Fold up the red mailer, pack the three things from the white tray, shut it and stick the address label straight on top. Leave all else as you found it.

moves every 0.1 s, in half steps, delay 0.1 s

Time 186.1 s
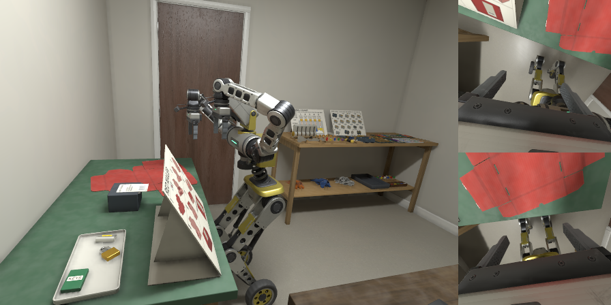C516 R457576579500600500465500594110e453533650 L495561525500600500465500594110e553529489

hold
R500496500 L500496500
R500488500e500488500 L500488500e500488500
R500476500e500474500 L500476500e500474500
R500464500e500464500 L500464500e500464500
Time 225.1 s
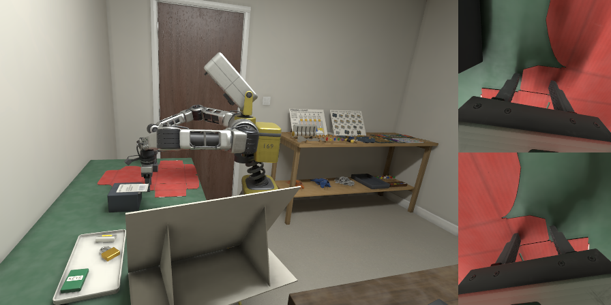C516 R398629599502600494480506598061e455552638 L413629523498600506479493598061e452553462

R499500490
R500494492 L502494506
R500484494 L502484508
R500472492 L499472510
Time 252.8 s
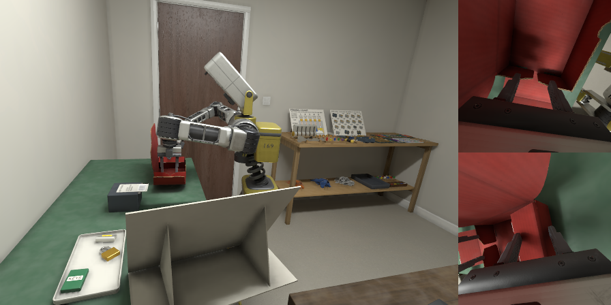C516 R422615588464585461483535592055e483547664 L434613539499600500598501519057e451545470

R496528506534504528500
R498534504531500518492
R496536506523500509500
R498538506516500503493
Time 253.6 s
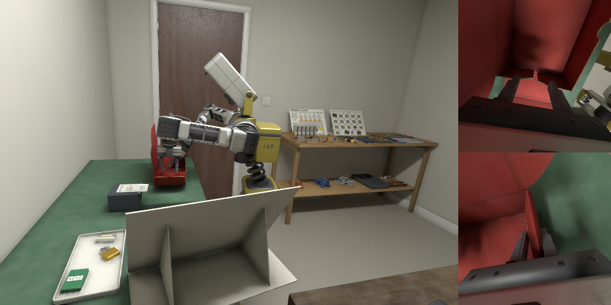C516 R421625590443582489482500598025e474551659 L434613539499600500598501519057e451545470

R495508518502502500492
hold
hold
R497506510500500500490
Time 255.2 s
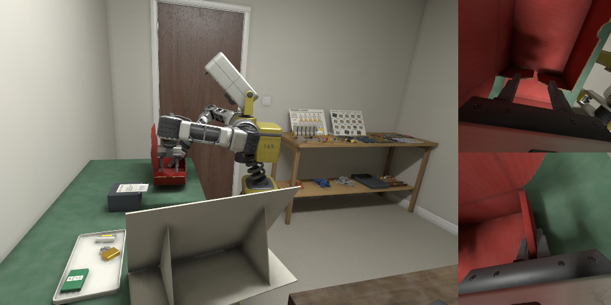C516 R421626592443582490482499598010e475552660 L434613539499600500598501519057e451545470

hold
R494534508506500504517
R487528515519500517500
R485524521523500523500
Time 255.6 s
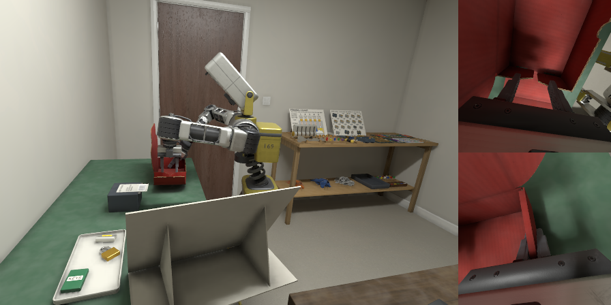C516 R421627592443582491481498598024e475553659 L435613539499600501598501519057e451545470

R487526517511502517500
R494524508498502504497
R502512498483502489500
R504502494479502487500
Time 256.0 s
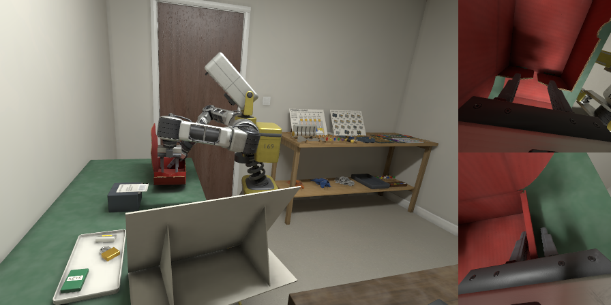C516 R420626594439579497481489598024e473553658 L435613539499600501598501519057e451545470

R498498496486502497500
L506524500
hold
hold
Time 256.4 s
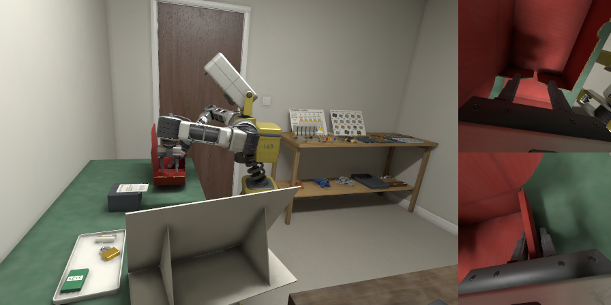C516 R421626593444582490482500598023e476553660 L435613539499600500598501519057e451545470

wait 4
R498502500
hold
hold
R496504498500498500485
R496506498 L508516498500498500500
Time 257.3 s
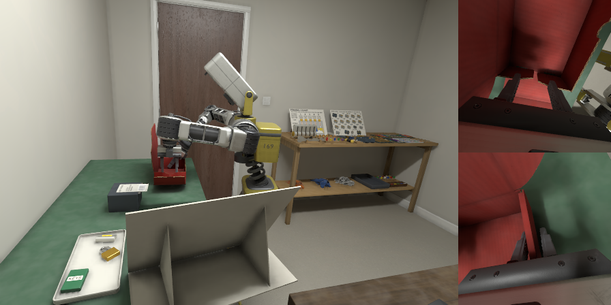C516 R421626593444582490482500598023e476553660 L435613539499600500598501519057e451545470

R496508500 L508472494500484506500e506474492
R498510500 L511426489499466510503e517442481
R498514502502500500497 L508422472508452508500
R500518502 L507454454514444503503
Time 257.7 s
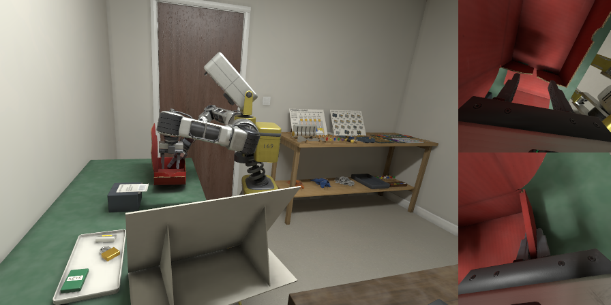C516 R420626592444582489481500598010e475553660 L436605537495600500595505532059e453539468

R500520502 L503484444518440499500
L501500442520440497504
L502506440522442495500
L504506438522442495500
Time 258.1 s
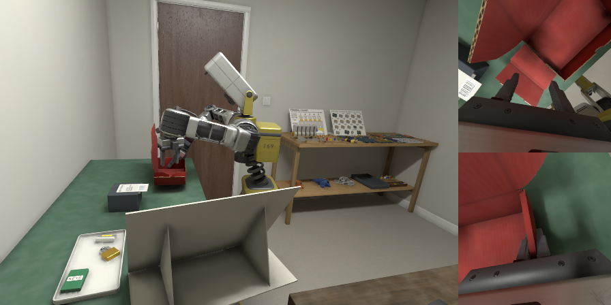C516 R420626592443582489480499598009e475553660 L437599526492599510571499570062e460537451

L504506438522440495500e561518423
L502506440522442495503e566518428
L502506440522442495500e570518436
L504506440522442495500
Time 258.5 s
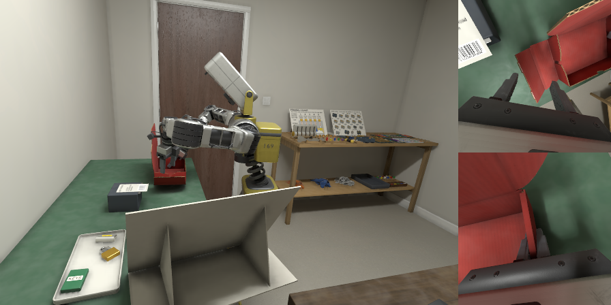C516 R420626592443582489480499598009e475553660 L438600512487596523533482593066e474542433

L504510440522442495500
L501522444522446495504
L500560460520462497500
L499592482520480499500
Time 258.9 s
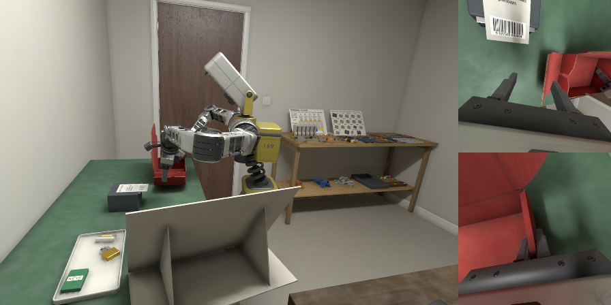C516 R420626592443582489480499598009e475553660 L439603499478592532491465593070e491548421

L493564520520494503500
L489518549518500505500
L486496561518500503500
L486494563520500503500e467500514
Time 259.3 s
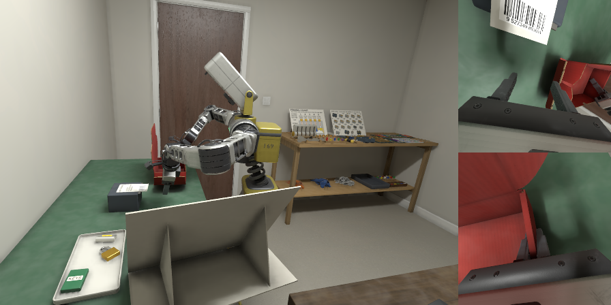C516 R420626592443582489480499598009e475553660 L438615502473586544483451586069e493555420

L484496563524500505500e469504516
L486498563526500506496e471512514
L486500563528500506500e475514515
L486500565526500506494e471518516
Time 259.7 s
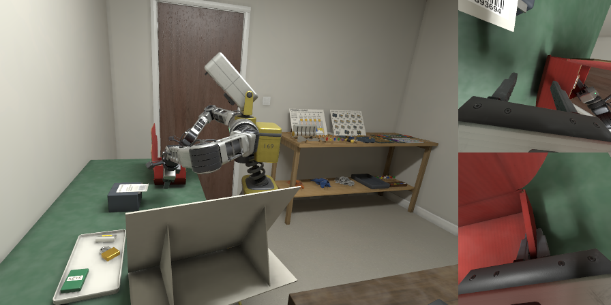C516 R420626592443582489480499598009e475553660 L436614515471576558485436576065e487556423

L486502563520502503500
L488504561510502501500
L489504551490498499500
L492504542470496498500
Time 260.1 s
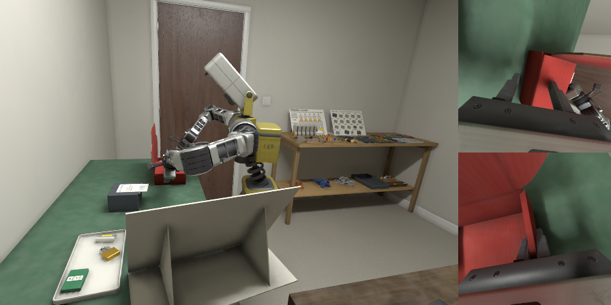C516 R420626592443582489480499598009e475553660 L433613529468565569487425565060e479560428

L492504536460492504500
L492506534453488507496
L492508532449484513500
L492510532447484519496e425468618
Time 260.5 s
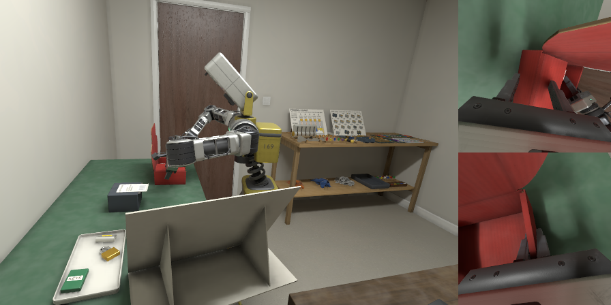C516 R420626592443582489480499598009e475553660 L431613537463580548484444581058e464557441

L493514520447486523500e439468621
L494518506448490525491e457476618
L496528498455494517500e472490599
L496538498461498508491
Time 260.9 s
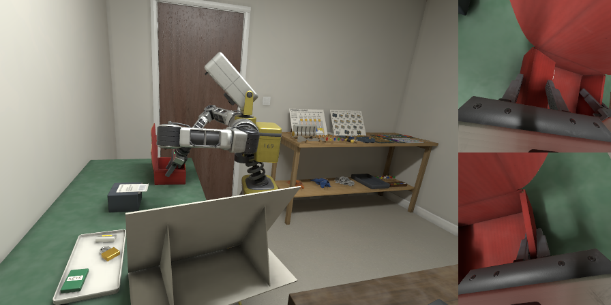C516 R420626592443582490481499598009e475553660 L431616541446584510481476595046e451550467

L496542496470500502500
R500520500 L498542498480500497493
L501532490
L501524488498500498490
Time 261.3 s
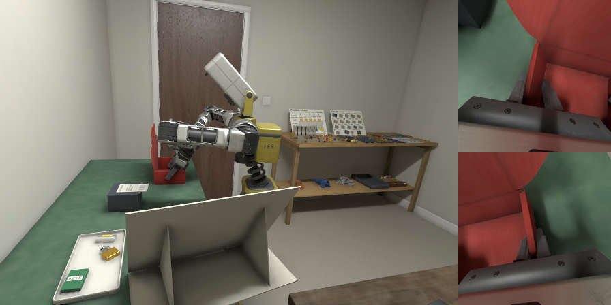C516 R420626592443582490481499598009e475553660 L431622540443582489481499598033e448552480

L501516484
L501512486500500498492
R500520500 L499508484
L499508488498500500490
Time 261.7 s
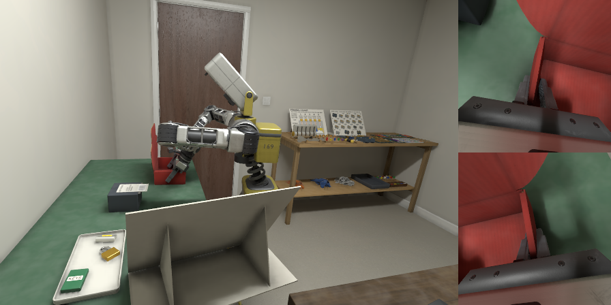C516 R420626592443582489481499598009e475553660 L431625538443582490481499598019e448553479

L499506490498500500491
L498506494498500500493
hold
hold
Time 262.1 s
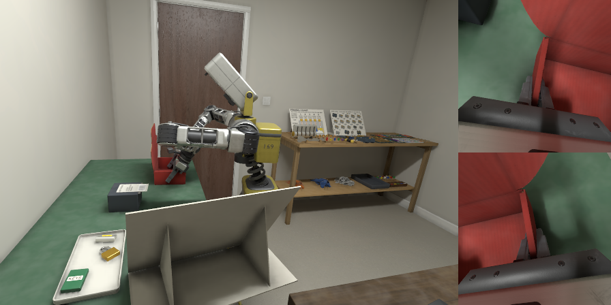C516 R420626592443582490481499598009e475553660 L432625537444582489481499598011e448553478

hold
L498508498
L498516498
L498526498
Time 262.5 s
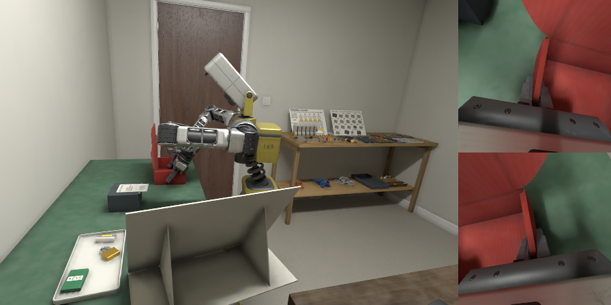C516 R420626592443582490481499598009e475553660 L432625537444582489481500598009e448553478

R500520500 L498536498e498516504
L498544498e498518508
hold
L498540498500500498507
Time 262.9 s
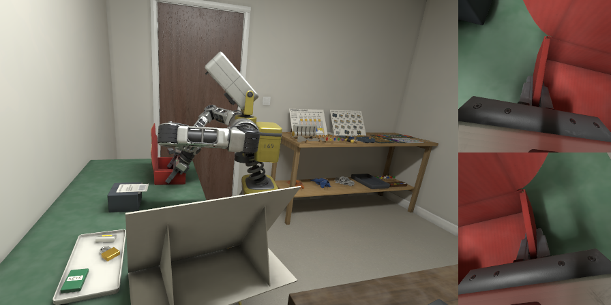C516 R420626592443582490481499598009e475553660 L432626537443581489480500598010e448553478

L496536498
L494534496496500502517
L493528488481500509500
L487520475467500518500
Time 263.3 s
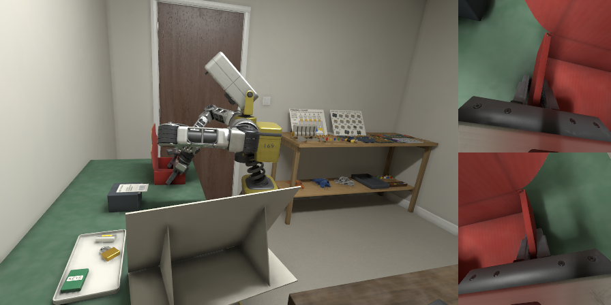C516 R420626592443582490481499598009e475553660 L432627537446583490481500598026e448554478

L489520477473500516500
L493522486489500511497
R500520500 L496514498510498503500
L498504508522498497500
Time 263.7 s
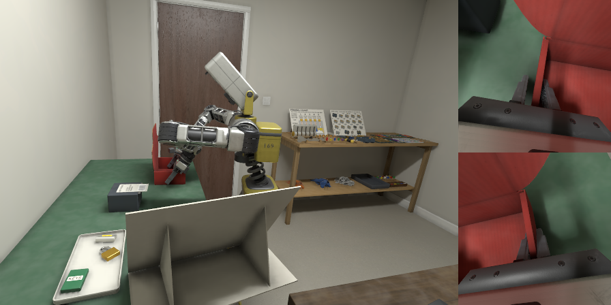C516 R420626592443582490481499598009e475553660 L431626536442579480482511598024e448553483

L496498506518500501500
L494496502506500504500
hold
L498500502
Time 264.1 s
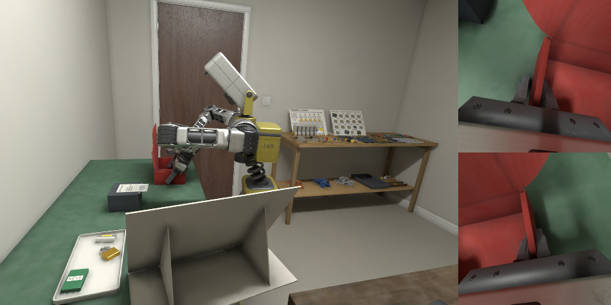C516 R420626592443582490481499598009e475553660 L432626537444582489481500598023e448554477

hold
hold
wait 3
L496504500
hold
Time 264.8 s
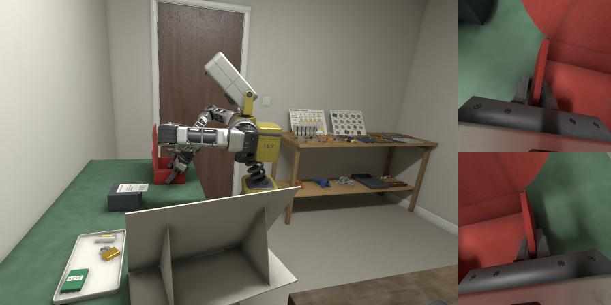C516 R420626592443582490481499598009e475553660 L432626537444582489481500598023e448554478

L496504500
hold
hold
R500488496500502494531 L498456504503500490524e505464490
R500450494501500490540 L498410502503500480538
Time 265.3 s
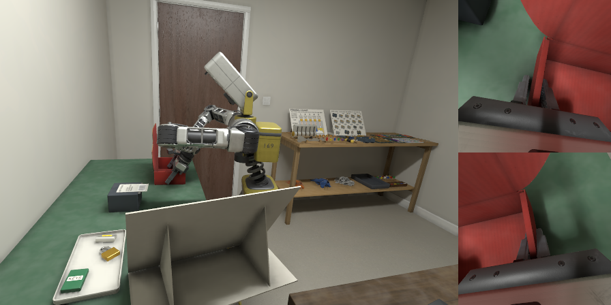C516 R420626592443582490481499598009e475553660 L431626537444582489481500598023e448554478

R500404498503496484539 L501396480503500476500
R506384506505488476509 L501408450505500478504
R501396516505464478500 L493444415503500486500
R494416528503444484500 L485480387500500494503e553488385
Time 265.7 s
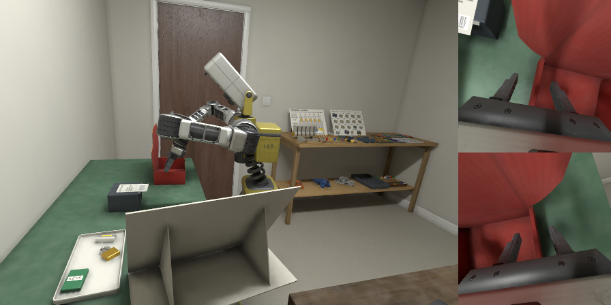C516 R421609592454588490477499597057e478544660 L431606532457590492481500598065e453542466

R488434533499434490500 L483496377
R488444531498432494496 L483496375500498498504
R488452533498432496500 L484498373
R484452531498432498497e498494498 L484496373500498498503
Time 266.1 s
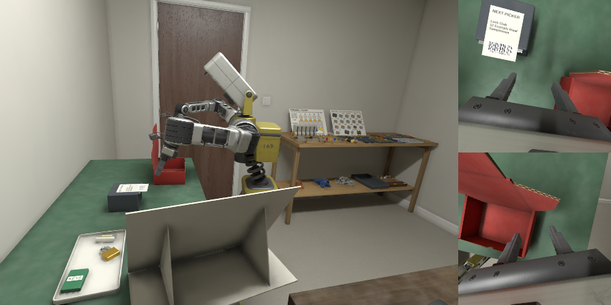C516 R419593599471592473436503576053e486542665 L428602506460591492480500598072e467542441

R480454527496432500500e481488487 L484494373
R475456523494432500496 L483494375500500498503
R467462514492434504500 L483496375498500496500
R458466505488434507494 L483496375498498498504e576512464
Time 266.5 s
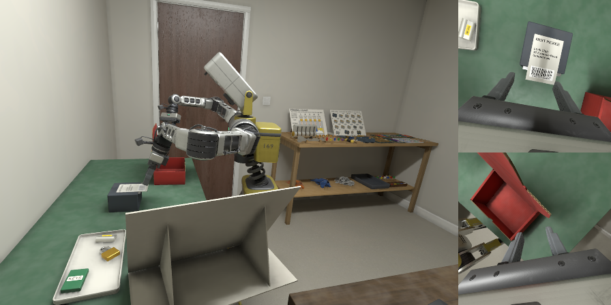C516 R415582605491591459406506534046e482541663 L424601478461592493480499598078e487547423

R448468499483436509500 L483496375500498498500
R446472495481442509500 L483494375500500498503
R466486494488464505500 L483498375
R488498497 L483502375498500498500
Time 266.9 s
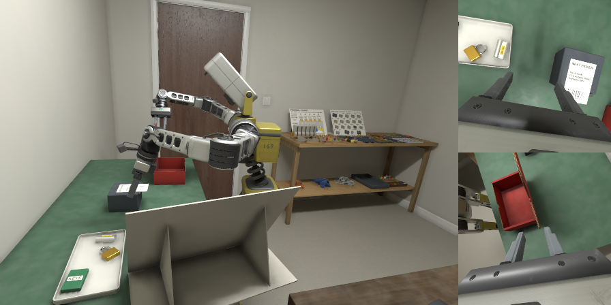C516 R404574605509585448401502486040e468540652 L420600450463593493479499598085e503550417

R498500502500500502500 L485504375498498498500
L485512375500498498500
L483520377
L485524377498500498503
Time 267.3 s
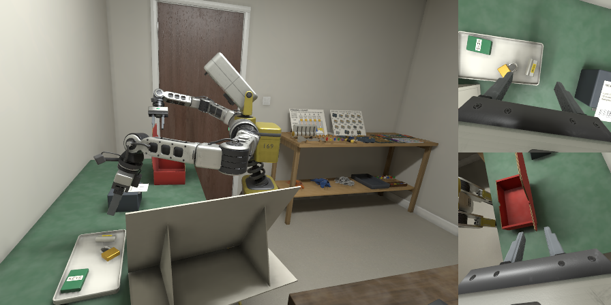C516 R403574605510584447402500481040e466541650 L417601422465593493479500598085e508553415

L483528379e473492508
L483530383
L484526397500498500500
L489526413
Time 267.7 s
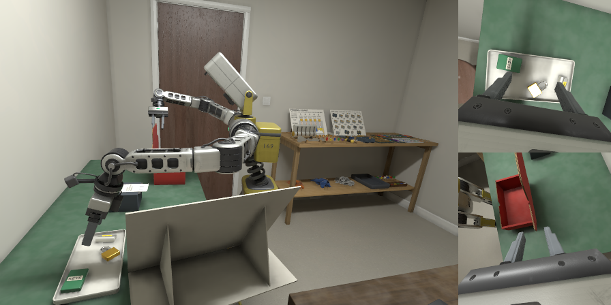C516 R403574605510584447402500481040e466540650 L414607394466594493479500598088e502552417

L488520425498500500500
L491512455
L495504488
hold
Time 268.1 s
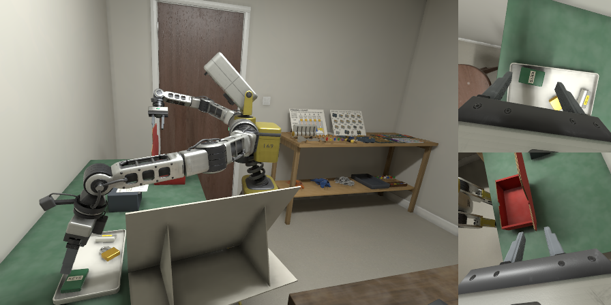C516 R403574605510584447402500481040e466540650 L412611378467594493478500598088e491554421

hold
hold
hold
R502500500
L500498502
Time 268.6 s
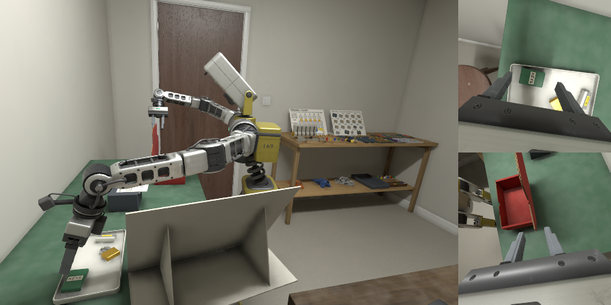C516 R403574605510584447402500481040e466540650 L411611379466594492478500598088e491554421

hold
hold
hold
L498544496500500500495
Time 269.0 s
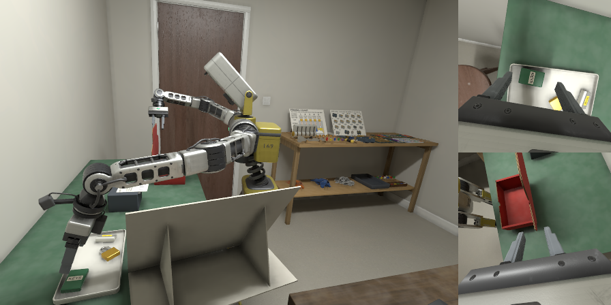C516 R403574605510584447402500481040e467540650 L411611379466594492478500598088e491554421

L494584494500498500500
L494582496
L498554500500500500500
L500524500
